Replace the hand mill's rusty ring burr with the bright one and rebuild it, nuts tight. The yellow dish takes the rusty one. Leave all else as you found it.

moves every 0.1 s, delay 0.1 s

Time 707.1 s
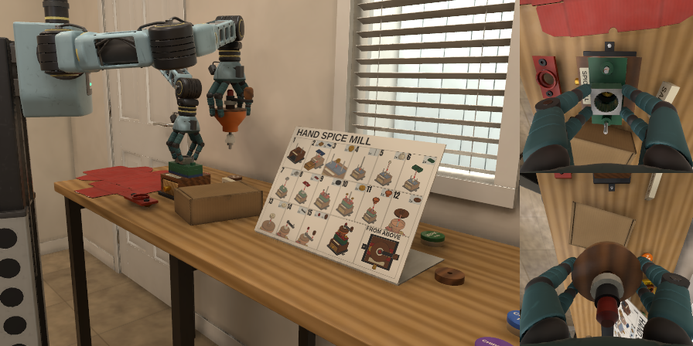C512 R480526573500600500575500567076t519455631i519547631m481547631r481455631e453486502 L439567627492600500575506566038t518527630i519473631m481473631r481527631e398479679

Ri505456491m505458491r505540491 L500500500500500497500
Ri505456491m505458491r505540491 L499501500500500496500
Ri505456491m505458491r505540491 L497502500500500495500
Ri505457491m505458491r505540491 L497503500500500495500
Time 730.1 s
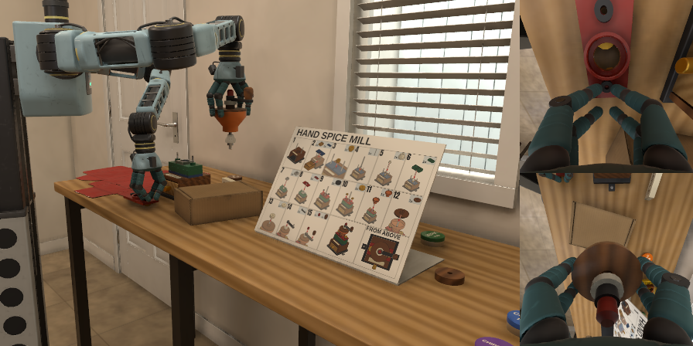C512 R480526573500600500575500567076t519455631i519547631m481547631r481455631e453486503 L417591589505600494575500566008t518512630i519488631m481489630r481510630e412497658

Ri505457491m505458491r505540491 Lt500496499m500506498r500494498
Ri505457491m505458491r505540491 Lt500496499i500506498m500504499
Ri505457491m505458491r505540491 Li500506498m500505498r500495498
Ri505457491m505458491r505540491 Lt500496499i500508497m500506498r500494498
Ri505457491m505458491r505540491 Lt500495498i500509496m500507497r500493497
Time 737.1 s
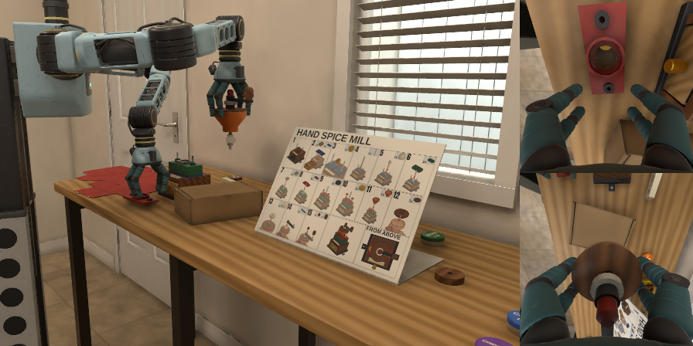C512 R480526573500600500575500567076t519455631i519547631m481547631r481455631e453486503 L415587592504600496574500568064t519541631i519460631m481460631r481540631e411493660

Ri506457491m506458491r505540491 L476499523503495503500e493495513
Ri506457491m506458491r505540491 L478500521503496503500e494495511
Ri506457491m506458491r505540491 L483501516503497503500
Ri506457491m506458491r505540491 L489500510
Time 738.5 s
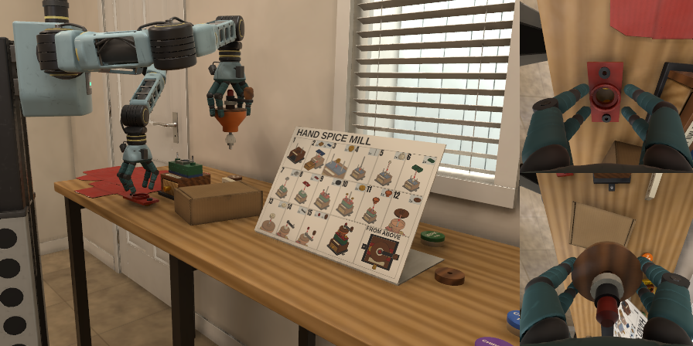C512 R480526573500600500575500567076t519455631i519547631m481547631r481455631e453486503 L405587604500600500570500572048t519532631i519468631m481468631r481532631e407492669

Ri506457491m506458491r505540491 L485500521t500494499i500508499m500508499r500492499e477515529
Ri506457491m506458491r505540491 L486502519t500499500i500501500m500501500r500499500e477515527
Ri506457491m506458491r505540491 L487504517t500497499i500504499m500504499r500496499e479514522
Ri506457491m506458491r505540491 L490508512t500500501i500499500m500499500r500501500e484514515
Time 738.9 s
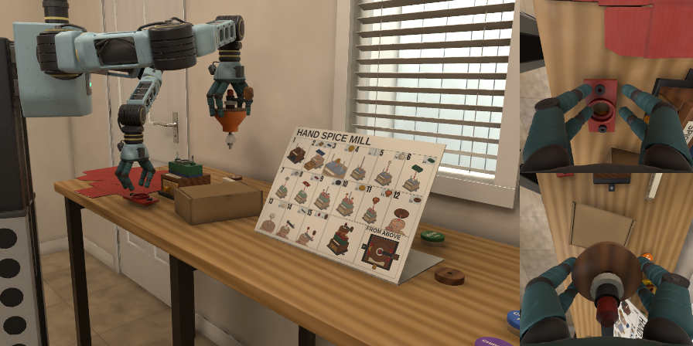C512 R480526573500600500575500567076t519455631i519547631m481547631r481455631e453486503 L401587610500600500570500572039t519528631i519473631m481473631r481527631e400497677

Ri506457491m506458491r505540491 L494510507t500500501e489515508
Ri506457491m506458491r505540491 L497511503t500500501
Ri506457491m506458491r505540491 L499510501
Ri506457491m506458491r505540491 L499507500t500500499
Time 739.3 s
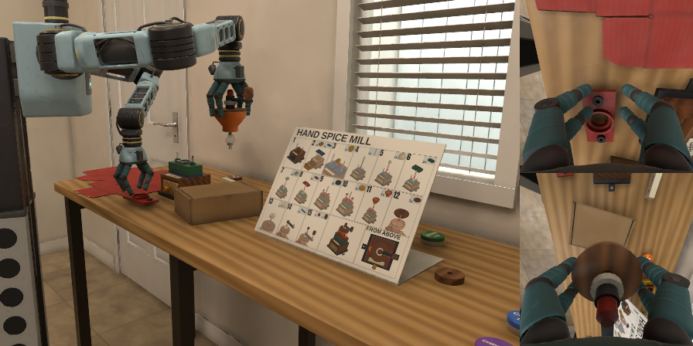C512 R480526573500600500575500567076t519455631i519547631m481547631r481455631e453486503 L400591612500600500570500572039t519528632i519472631m481472631r481527631e397501679

Ri506457491m506458491r505540491
Ri506457491m506458491r505540491
Ri506457491m506458491r505540491
Ri506457491m506458491r505540491
Ri506457491m506458491r505540491
Ri506457491m506458491r505540491
Ri506457491m506458491r505540491 L499500501
Ri506457491m506458491r505540491
Ri506457491m506458491r505540491 L499500502
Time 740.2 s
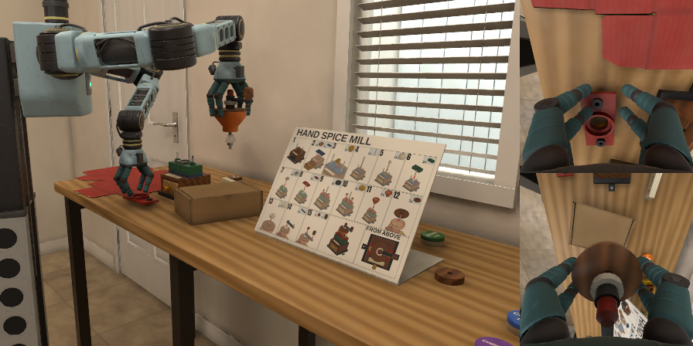C512 R480526573500600500575500567076t519455631i519547631m481547631r481455631e453486503 L400592612500600500570500572040t519528631i519472631m481472631r481527631e397501679

Ri506457491m506458491r505540491 L499500502
Ri506457491m506458491r505540491 L498499502
Ri506457491m506458491r505540491 L498499502
Ri506457491m506458491r505540491
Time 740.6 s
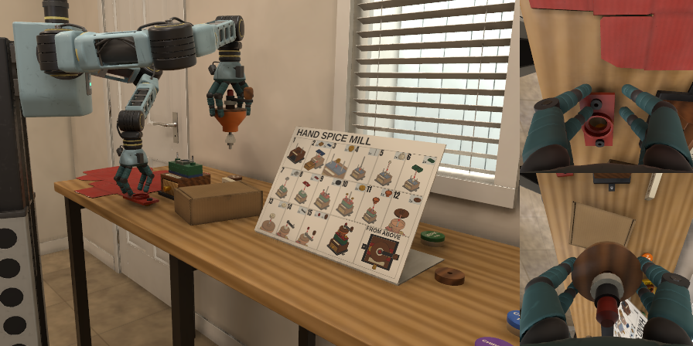C512 R480526573500600500575500567076t519455631i519547631m481547631r481455631e453486503 L400592612500600500570500572040t519528631i519472631m481472631r481527631e396501680

Ri506457491m506458491r505540491
Ri506457491m506458491r505540491 L499500500
Ri506457491m506458491r505540491
Ri506457491m506458491r505540491
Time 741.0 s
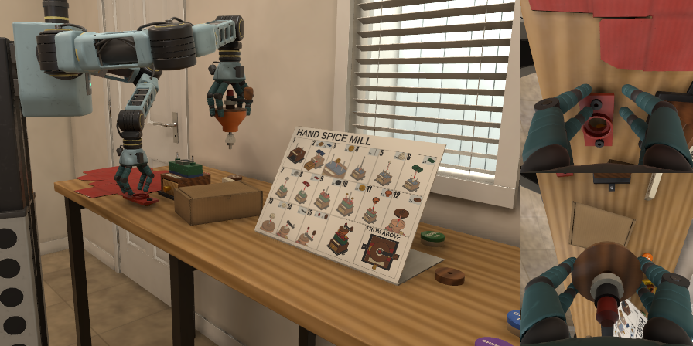C512 R480526573500600500575500567076t519455631i519547631m481547631r481455631e453486503 L400592613500600500570500572040t519528631i519472631m481472631r481527631e396501680

Ri506457491m506458491r505540491
Ri506457491m506458491r505540491 Lt500505500i500494500m500494500r500506500
Ri506457491m506458491r505540491 L497497498t500512500i500488500m500488500r500513500
Ri506457491m506458491r505540491 L496495497
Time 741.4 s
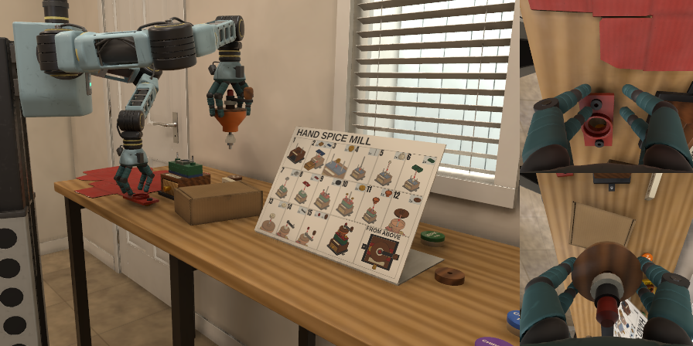C512 R480526573500600500575500567076t519455631i519547631m481547631r481455631e453486503 L400592613500600500570500572048t519532631i519468631m481468631r481531631e396501680

Ri506457491m506458491r505540491 L496493493
Ri506457491m506458491r505540491 L498492490i500496500m500496500r500504500
Ri506457491m506458491r505540491 L502493485
Ri506457491m506458491r505540491 L507496481
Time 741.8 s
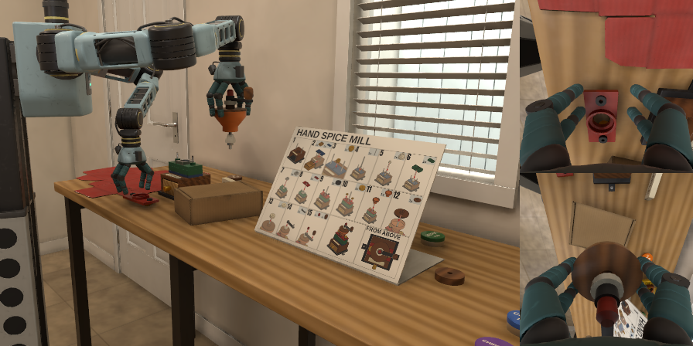C512 R480526573500600500575500567076t519455631i519547631m481547631r481455631e453486503 L399589610500600500570500572063t519540631i519461631m481461631r481540631e398501678

Ri506457491m506458491r505540491 L512499479
Ri506457491m506458491r505540491 L516501478
Ri506457491m506458491r505540491 L517501481
Ri506457491m506458491r505540491 L516501483
